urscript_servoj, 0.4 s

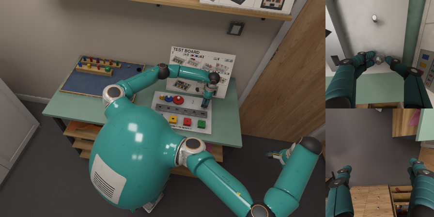R joints 104 141 -69 109 115 -99 -30, 272 -555 1013, 0 0 -100, 89 46 0, 126, tips 0 -75 146, 12 74 147, -12 74 147. L joints 117 19 -74 60 -92 90 87, 559 -89 831, 2 1 -100, 93 36 2, 23, tips 0 21 145, 12 -19 146, -12 -20 146. Torso joints 372. Base. Camera -279 -306 1824, 50 33 -80, 60 -80 5
servoj([1.8206, 2.4540, -1.2118, 1.8998, 2.0133, -1.7212, -0.5222]) # right
rq_move(0) # right
set_thumb([0.000, -0.075, 0.146]) # right
set_index([0.012, 0.074, 0.147]) # right
set_middle([-0.012, 0.074, 0.147]) # right
servoj([2.0402, 0.3253, -1.2964, 1.0413, -1.6115, 1.5651, 1.5205]) # left
rq_move(208) # left
set_thumb([0.000, 0.021, 0.145]) # left
set_index([0.012, -0.019, 0.146]) # left
set_middle([-0.012, -0.020, 0.146]) # left
set_torso([0.372])
set_base([0.000, 0.000, 0.0000])

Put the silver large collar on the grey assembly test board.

servoj([2.0396, 0.3255, -1.2974, 1.0435, -1.6125, 1.5639, 1.5222]) # left
rq_move(178) # left
set_thumb([0.000, 0.026, 0.145]) # left
set_index([0.012, -0.029, 0.147]) # left
set_middle([-0.012, -0.029, 0.147]) # left
set_base([0.000, 0.000, 0.0001])
